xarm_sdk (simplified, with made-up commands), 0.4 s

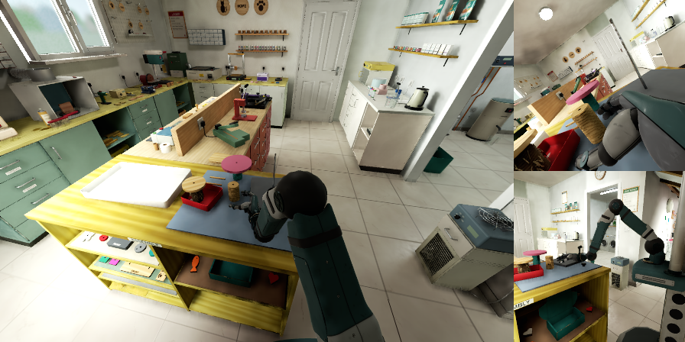R 647 256 928, 51 82 -26, 85 -52 1, 79, tips 15 0 124, 21 94 125, 4 94 125. Base. Head 0 36. Camera 28 173 1537, 81 0 -59, -1 -100 0
arm.set_servo_cartesian([646.5, 256.1, 927.6, 178.3, -74.9, 60.1])
arm.set_gripper_position(703)
arm.move_thumb(15.5, -0.5, 124.0)
arm.move_index(21.0, 93.7, 125.2)
arm.move_middle(4.2, 94.0, 125.4)
base.move(0.0, 0.0, 0.0)
head.move(-0.3, 35.9)

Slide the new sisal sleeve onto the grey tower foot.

arm.set_servo_cartesian([693.9, 239.7, 920.6, 180.6, -74.2, 55.3])
arm.set_gripper_position(704)
arm.move_thumb(15.5, -0.3, 124.0)
arm.move_index(21.0, 93.9, 125.2)
arm.move_middle(4.3, 94.0, 125.4)
base.move(-0.1, 0.0, 0.0)
